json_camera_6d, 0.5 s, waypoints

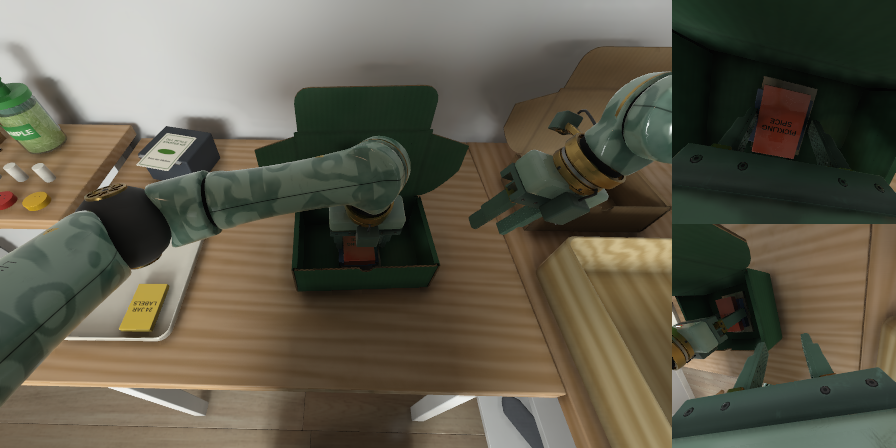R 233 -2 449, -37 47 80, 93 17 33, 45. L 45 31 552, -1 45 90, 100 -3 2, 68. Base. Head 0 52. Camera 491, 0 -62 -78
{"right": {"position": [0.233, -0.002, 0.449], "rotation": [-0.025, -0.864, 0.502, 0.928, 0.167, 0.334], "gripper": 0.045}, "left": {"position": [0.045, 0.031, 0.552], "rotation": [-0.034, -0.895, 0.446, 0.999, -0.028, 0.020], "gripper": 0.068}, "base": [0.000, 0.000, 0.000], "head": [0.000, 0.902]}

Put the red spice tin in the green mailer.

{"right": {"position": [0.233, -0.002, 0.449], "rotation": [-0.025, -0.864, 0.502, 0.928, 0.167, 0.334], "gripper": 0.045}, "left": {"position": [0.032, 0.010, 0.517], "rotation": [-0.033, -0.893, 0.449, 0.999, -0.028, 0.018], "gripper": 0.069}, "base": [0.000, 0.000, 0.000], "head": [-0.002, 0.902]}
